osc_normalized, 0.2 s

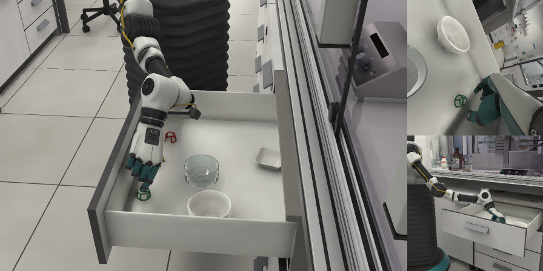R 564 -539 59, -20 -32 -93, 85 -52 0, 28, tips 15 18 124, 15 76 125, 6 44 74, -10 40 66, -22 39 60. Camera 1294 -947 776, -63 52 -58, 64 77 -1

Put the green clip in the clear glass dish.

[0.000, 0.001, -0.115, -0.003, -0.006, -0.001, 0.43, 0.000, 0.000, 0.000, 0.000, 0.000, 0.000, 0.000, 0.000, 0.000, 0.000, 0.000, 0.000, 0.000, 0.000, 0.000]
